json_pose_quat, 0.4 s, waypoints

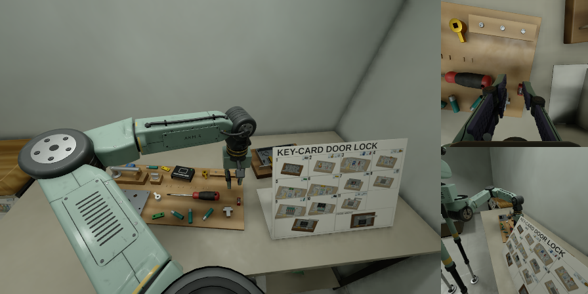R 610 -97 854, 1 0 -100, -4 -100 0, 27. Base. Camera 239 -9 1349, 74 -8 -66, -10 -99 0
{"arm": {"position": [0.610, -0.097, 0.854], "rotation": [0.001, 1.000, -0.020, 0.005], "gripper": 0.027}, "base": [0.000, 0.000, 0.000]}

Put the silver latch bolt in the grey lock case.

{"arm": {"position": [0.519, -0.066, 0.834], "rotation": [0.001, 0.999, -0.041, 0.001]}}
